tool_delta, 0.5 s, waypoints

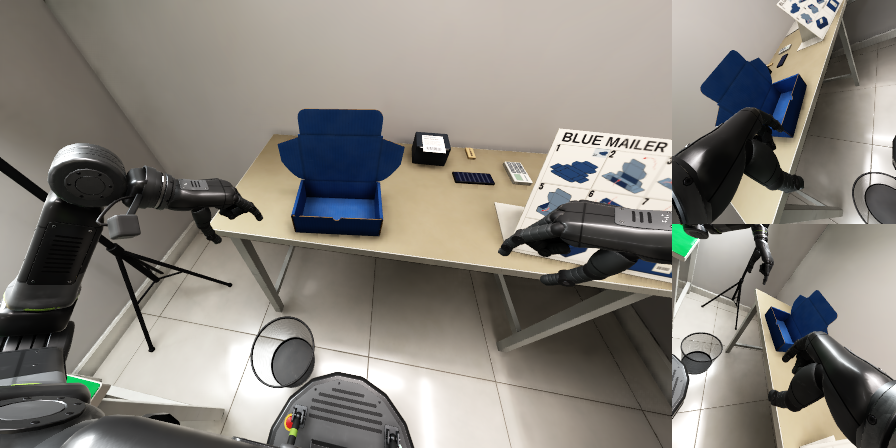R 279 294 171, -18 97 14, -75 -22 62, 32, tips 15 14 125, 15 79 126, 6 43 75, -10 40 66, -22 39 60. L -213 357 303, 12 99 7, -84 14 -53, 54, tips 15 1 124, 15 -94 126, 6 -43 74, -10 -41 66, -21 -39 60. Base. Head 10 43. Camera 1311, -1 76 65, 100 2 0

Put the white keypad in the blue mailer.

R500500500500500500501t500501500i500500500m500500500r500500499l500501499 L500500500500500500515t500508500i506491499m499479538r500500499l500500499 B500500500 E501500
